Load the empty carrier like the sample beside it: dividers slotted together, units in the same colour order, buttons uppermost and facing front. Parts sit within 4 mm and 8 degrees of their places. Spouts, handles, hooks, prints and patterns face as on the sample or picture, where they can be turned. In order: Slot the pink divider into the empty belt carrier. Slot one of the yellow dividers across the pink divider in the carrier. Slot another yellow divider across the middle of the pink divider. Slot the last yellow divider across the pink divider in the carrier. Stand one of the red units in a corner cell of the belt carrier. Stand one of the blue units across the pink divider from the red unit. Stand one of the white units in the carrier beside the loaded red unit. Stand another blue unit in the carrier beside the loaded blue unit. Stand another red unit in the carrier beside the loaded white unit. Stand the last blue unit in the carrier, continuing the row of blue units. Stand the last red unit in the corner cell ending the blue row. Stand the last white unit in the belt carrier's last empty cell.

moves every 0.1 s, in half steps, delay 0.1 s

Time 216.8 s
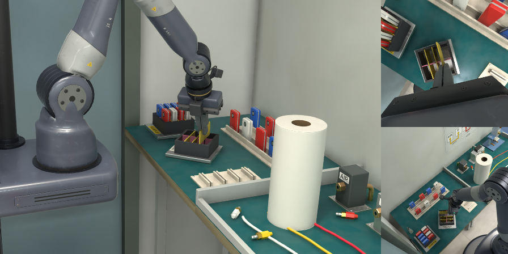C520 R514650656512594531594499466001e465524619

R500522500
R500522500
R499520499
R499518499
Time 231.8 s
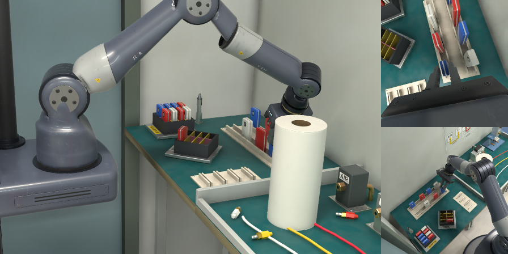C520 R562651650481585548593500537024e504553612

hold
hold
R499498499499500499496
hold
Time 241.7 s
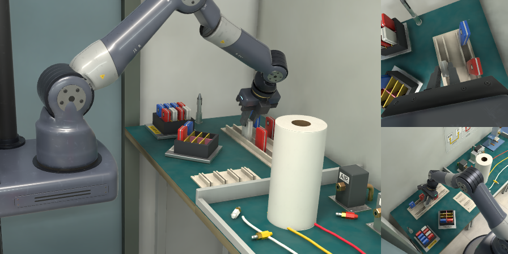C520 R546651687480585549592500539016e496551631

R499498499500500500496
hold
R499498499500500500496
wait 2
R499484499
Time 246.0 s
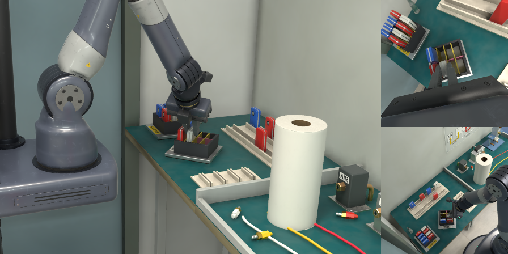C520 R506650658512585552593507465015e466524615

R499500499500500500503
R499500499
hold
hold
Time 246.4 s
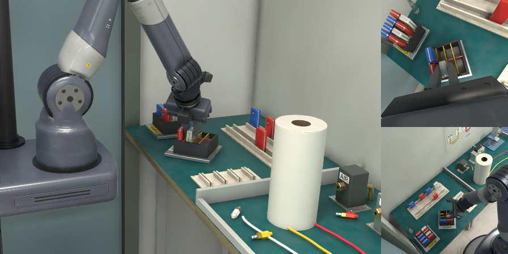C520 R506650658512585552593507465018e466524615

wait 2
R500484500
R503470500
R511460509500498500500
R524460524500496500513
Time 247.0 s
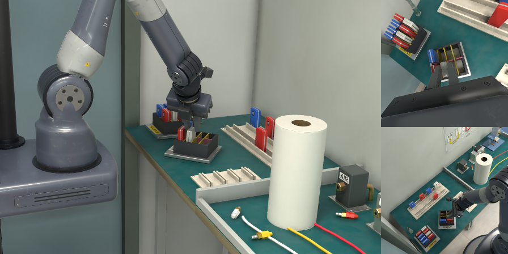C520 R508643660512585552594507466018e461521614

R544474546499488499500
R562490563497478497500
R571500573497468497500
R571504573499460499500
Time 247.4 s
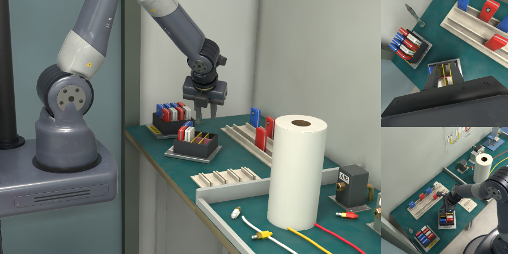C520 R522641674503586551599505485031e469525620

R569504570500458497500
R569504570502460496500
R570504572504460496500
R571504573504460496500
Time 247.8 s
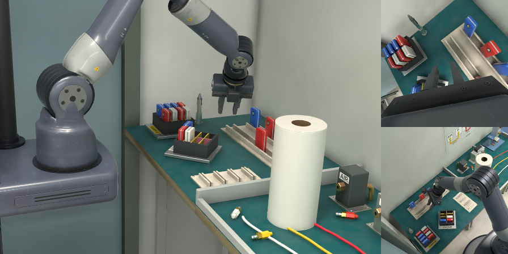C520 R537643690489585551599503516031e483537629

R571504573504462496500
R569502570507466496500
R565502566506476497500
R555500555504488499500
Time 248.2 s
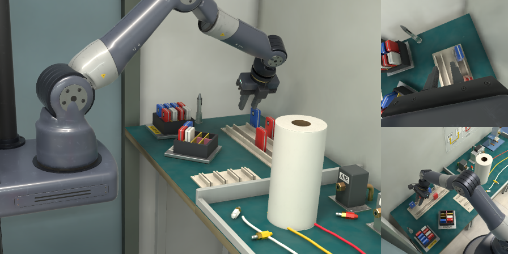C520 R552644705479584549593501538031e496555638

R539500540
R526498525
R514496512501500499500
hold
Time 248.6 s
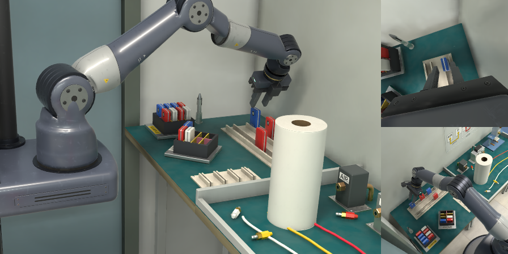C520 R557644710478584550592501539031e501564642

hold
R499498499
R499500499501500499496
R496508501501502499500
R491516505500502500496
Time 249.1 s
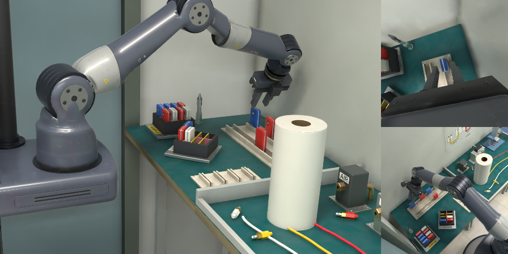C520 R556645710479584551592500538027e500564642

R488522508500502500497
R491524508
R494522505
R496516504
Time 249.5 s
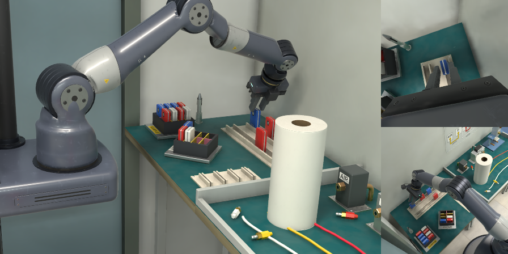C520 R555650712479584551593500537024e501566643

R499506501
R499500499
hold
R499498499501500499496
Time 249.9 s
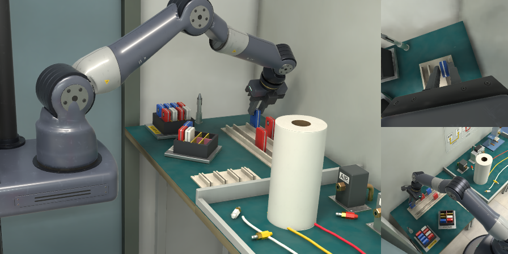C520 R555651712479584551593500537024e501566644

hold
R499498499500500500496
hold
R499498499500500500496
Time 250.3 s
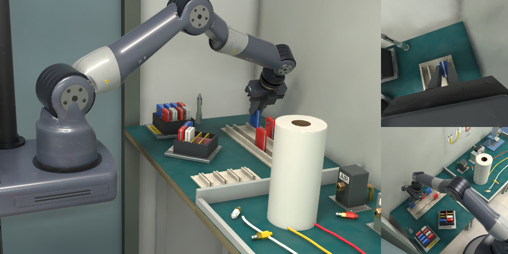C520 R555651712480584551593500537016e501566644

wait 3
R500498497500500500496
R500494497
R499484499
R497470500
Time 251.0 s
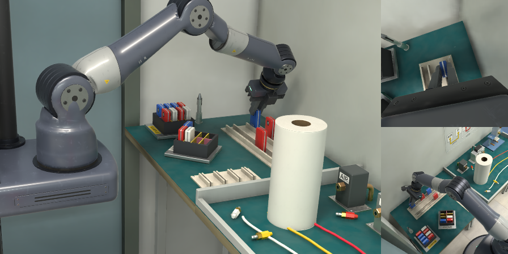C520 R555651712480584551593500537015e500565643

R492454491500502500500
R481444479501506501500
R461452457500518506500
R441468435498530510500
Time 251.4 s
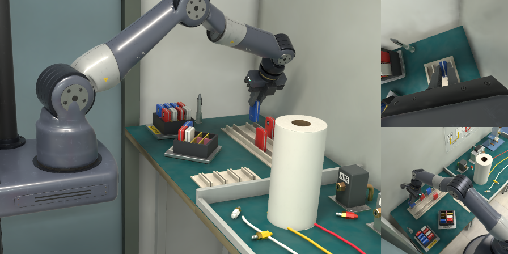C520 R550640708482583552595501531015e495554639

R432484424498540513500
R429494421496544514500
R426498421496546517500
R425498420499548517500
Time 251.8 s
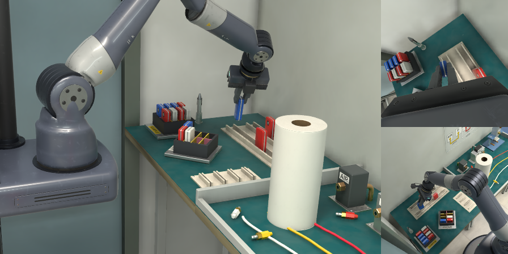C520 R537638693490583555599510503015e482536629

R425498420500546518500
R429498421502542517500
R434500430501530513500
R441500438501518507500
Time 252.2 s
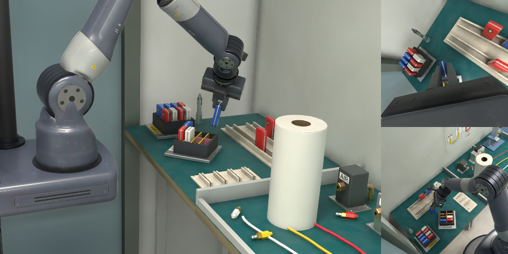C520 R522638677499581558593522471015e470526619

R457500455501508504500
R472498469
R488500487
R496500496
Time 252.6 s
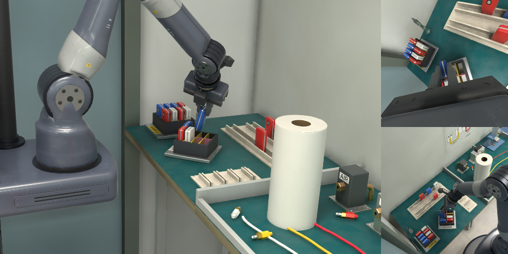C520 R513638668500581559591525466015e466523615

hold
hold
R494508500
R490516498
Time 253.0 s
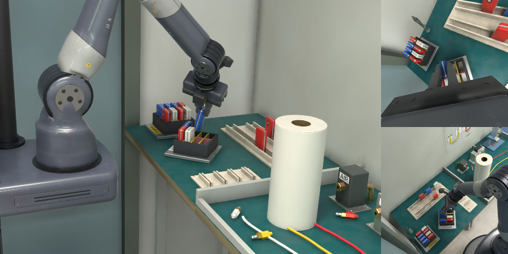C520 R512639668500581559591525466015e466524615

R493514498
R497508500
R501504499
R503500497
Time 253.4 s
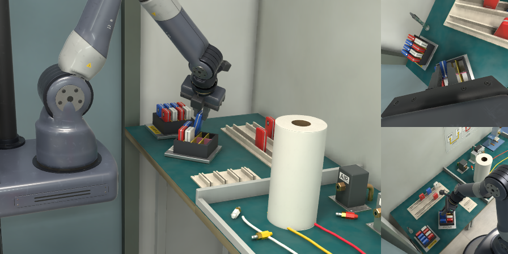C520 R512641668500581559591525466015e468524616

R500498497497500494500
R493500501495500486500
R490510504494500484500
R491520502495502488500
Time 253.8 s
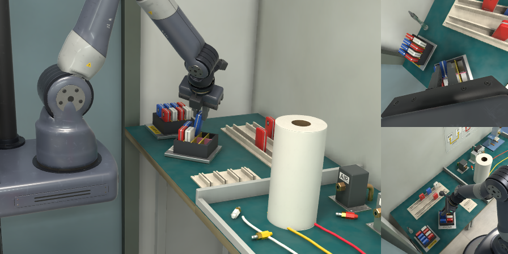C520 R511642668506582556592517465015e465523617

R491526502496500490500
R493524501496500490500
R494522500498500491500
R496518498499500493500
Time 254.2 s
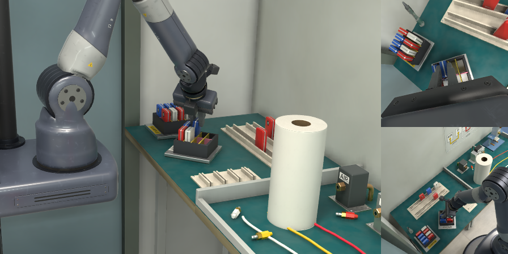C520 R510647669512583554593509465015e467525619

R496514498499500496500
R497510500
hold
hold
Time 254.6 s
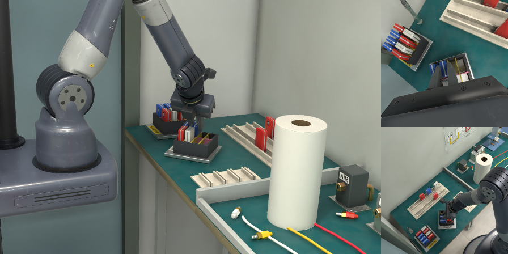C520 R510650669514583553593507464015e468525621

hold
R500500500500500500510
R501498499499500499503
hold
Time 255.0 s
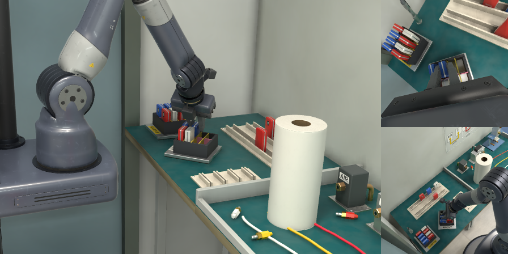C520 R510650669514584553593507464018e468525621

hold
hold
hold
R499486499
R501470499
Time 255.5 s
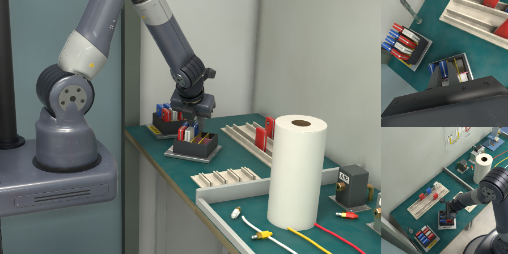C520 R510648669514584553593507464018e467525620

R514460498499498499500
R530460497499492499513
R555474496496474498500
R581490491493456498500
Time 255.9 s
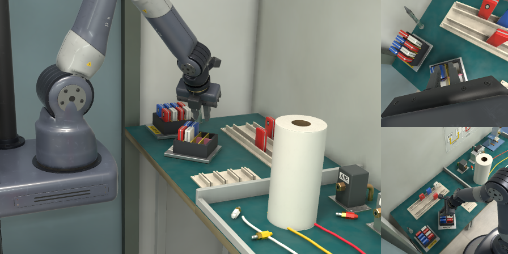C520 R516641668511584553596505473030e465523617

R595502489493444495500
R595508489496438496500
R591508490499438496500
R593508489503440497500
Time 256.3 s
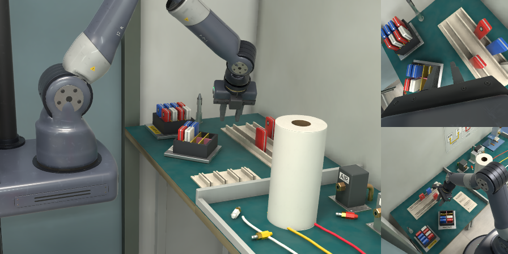C520 R537642666490586549598502517031e484534619

R584506492504456499500
R570504494503474497500
R553502496503488497500
R533500497
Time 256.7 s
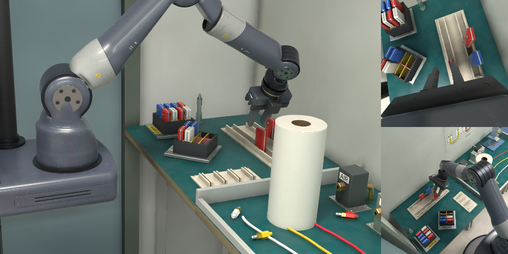C520 R553644664479586547592500540031e497547619

R516498499500500500500
hold
hold
hold
hold
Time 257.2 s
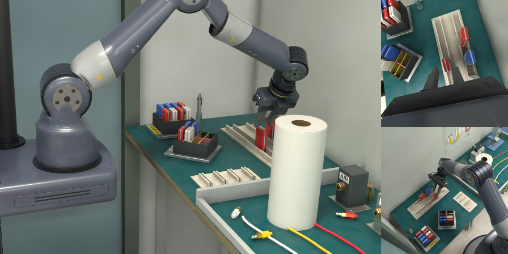C520 R555644665479586547592500540031e498548619

R500508503500500500496
R500520506
R498526507501502499500
R497524508501502499497
R495520507
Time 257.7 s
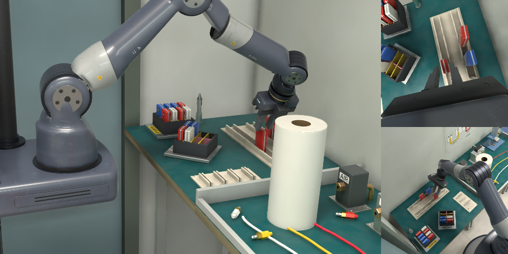C520 R555648666480585548592500540024e500551620

R497516506
R497508503
hold
hold
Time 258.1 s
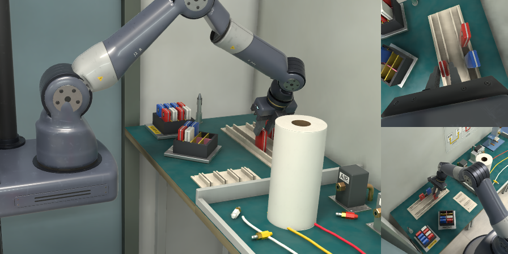C520 R555651667480585548592500540024e501552621

R499498499500500500496
hold
R497498500500500500496
R497498500500500500496
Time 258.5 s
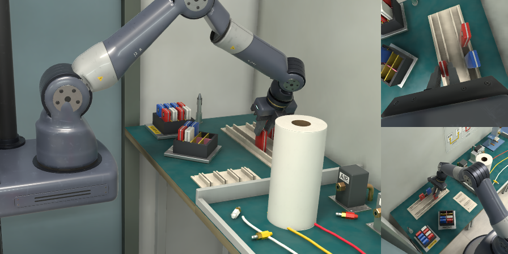C520 R555651667479585548592500540016e501552621

R499498499500500500496
R499498499500500500496
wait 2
R497498497500500500506
hold
R499498499
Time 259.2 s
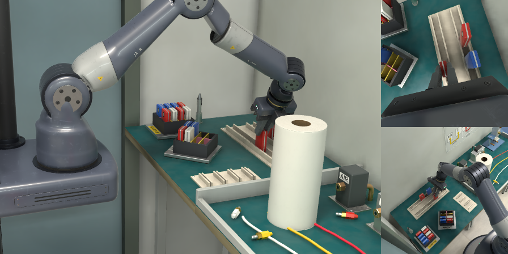C520 R555651667479585548592500540015e501552621

hold
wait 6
R499482499
R496464498500498497500
R488450495499488490500
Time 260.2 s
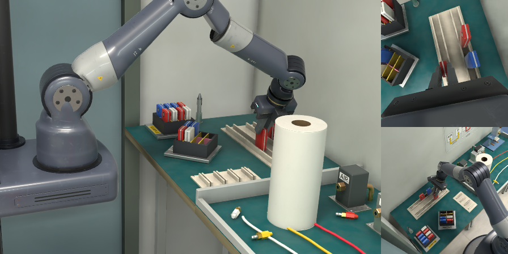C520 R554648667480586548592500540015e499550621

R479446492498476480500
R472458490497456467500
R464476487494440460500
R464488487489432461500
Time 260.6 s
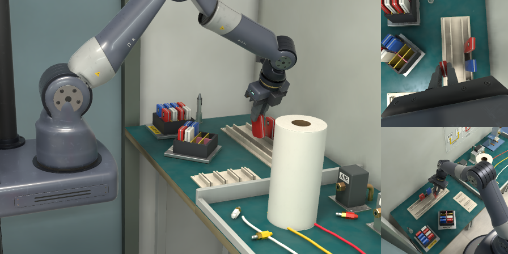C520 R549639665486591540573482566015e489540621

R465492485488428465500
R467494484486426472500
R464494484483424478500
R463496485482422486500
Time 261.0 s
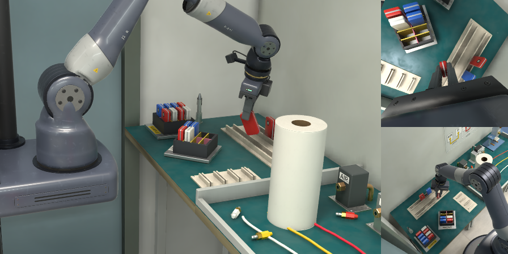C520 R541638662490597522521480596015e482534623

R464496484481424493500
R464496484480424499500
R461496484480420507500
R461496481482422516500
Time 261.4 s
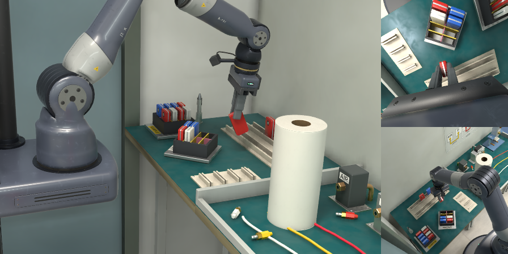C520 R533638659484599500463494593015e479534627

R461496481483424523500
R457494482483422532500
R456494484484424539500
R446494482486432545500
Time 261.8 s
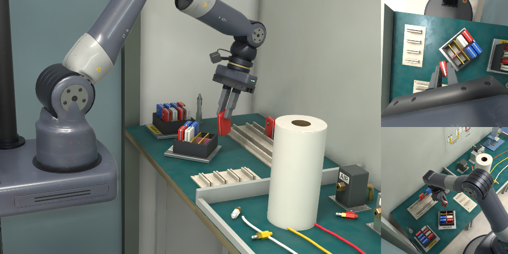C520 R524637656470592474419490558015e481537633

R439496483489444545500
R450502489494464529500
R466508498
R480506499500498503500
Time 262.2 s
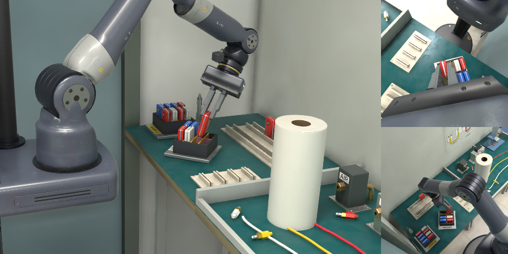C520 R513638654460582460410474535015e481540638

hold
hold
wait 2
R499508501
R496516504501498499500
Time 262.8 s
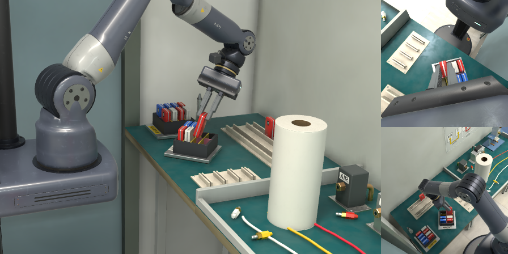C520 R513638654460582460410473535015e481540638

R496514501
R499506499
R503502497
R503500497499500499500
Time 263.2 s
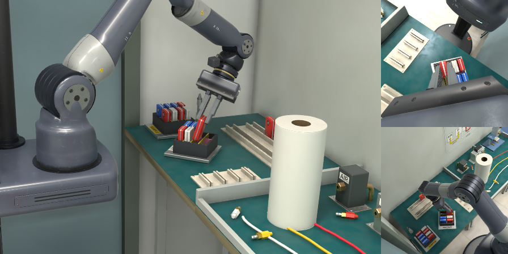C520 R512641654461583460410473534015e481541639

R499498499496500493500
R494500500495500486500
R490510501497500484500
R489520502496500487500
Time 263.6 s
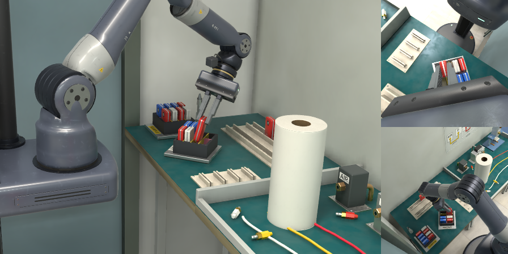C520 R512641655466584458408481534015e479539640

R490524501496500490500
R493526501498500491500
R494522500499500493500
R494522500497500494500
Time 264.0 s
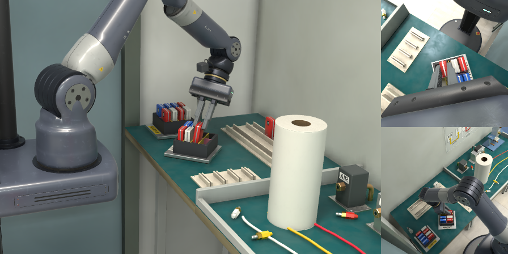C520 R510646655473585455407489535015e478540642

R496522498497500494500
R497510500
hold
R499500499
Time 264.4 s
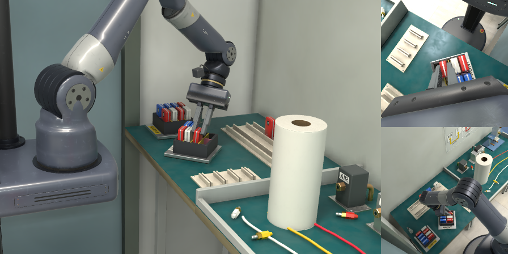C520 R510650655476585454407492535015e478541643

hold
hold
hold
R499498499500500500510
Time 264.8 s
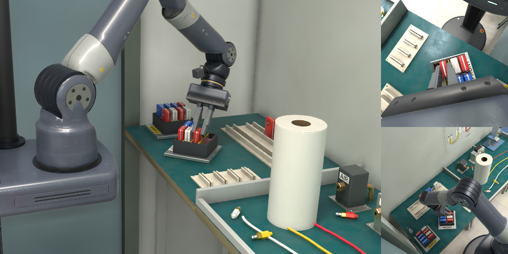C520 R510650655476585454407492535015e478541643

R499498499500500500503
R499498499
R499500499501500501496
hold
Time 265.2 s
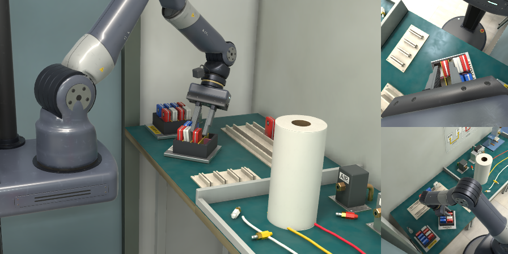C520 R510650655476585454407492535025e478541643

hold
R499498499500500500497
hold
hold
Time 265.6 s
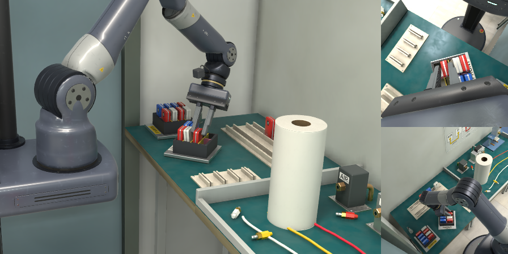C520 R510650655475585454407491535018e478541643

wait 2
R499486499
R501470499
R514460504501498499500
R532460512501494499513
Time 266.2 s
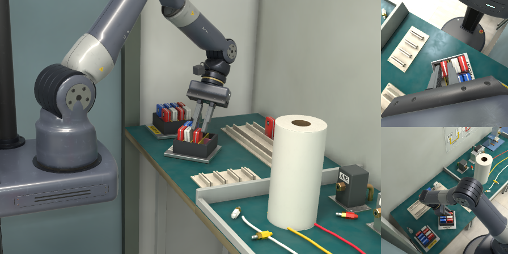C520 R511644656476586455406492534018e477539642

R560472521503484497500
R588490529503470494500
R599502532503460494500
R602506535502454493500
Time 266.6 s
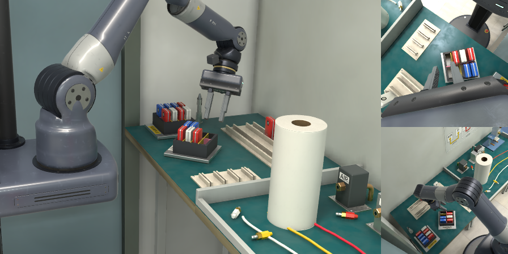C520 R526641661485587453402494519031e481544644

R603506534499450493500
R604508535498448491500
R604508535495450491500
R602506535493456493500
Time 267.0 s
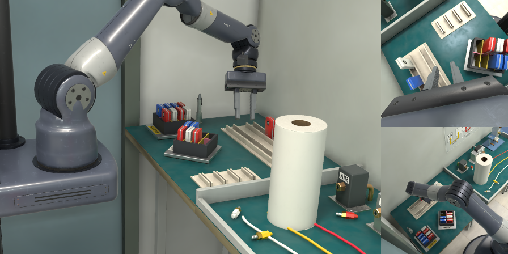C520 R548643669507587451402498482031e487554650

R590504531493468495500
R575504526496480496500
R554504518
R533502510
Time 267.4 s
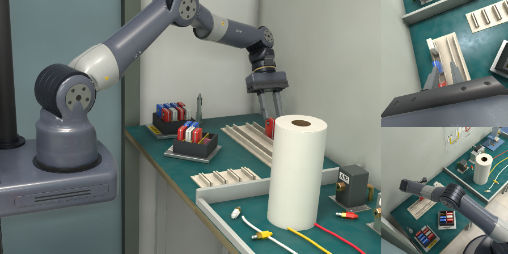C520 R568644676520584450407500463031e494567654

R517500504
R504500499500500500500
hold
hold
